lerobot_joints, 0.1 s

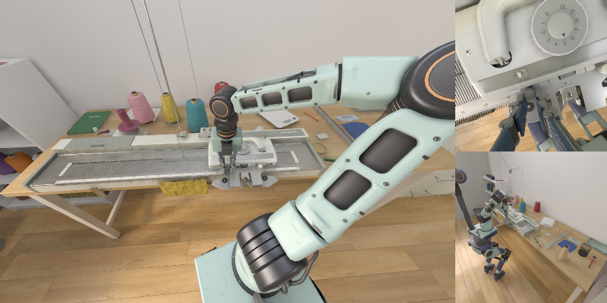R joints 87 42 105 133 -45 69 -116, 338 -29 48, 1 -2 -100, -36 -93 2, 17. Torso joints 248. Base. Camera -5 105 525, 64 -25 -72, -36 -93 0
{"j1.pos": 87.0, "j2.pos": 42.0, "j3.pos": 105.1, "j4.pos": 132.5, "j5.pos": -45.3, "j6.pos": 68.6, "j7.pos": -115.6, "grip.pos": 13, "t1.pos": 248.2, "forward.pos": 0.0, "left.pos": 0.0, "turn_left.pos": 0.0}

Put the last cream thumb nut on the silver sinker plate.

{"j1.pos": 87.5, "j2.pos": 42.4, "j3.pos": 105.7, "j4.pos": 132.9, "j5.pos": -44.9, "j6.pos": 68.5, "j7.pos": -115.7, "grip.pos": 6, "t1.pos": 248.3, "forward.pos": 0.0, "left.pos": 0.0, "turn_left.pos": 0.0}
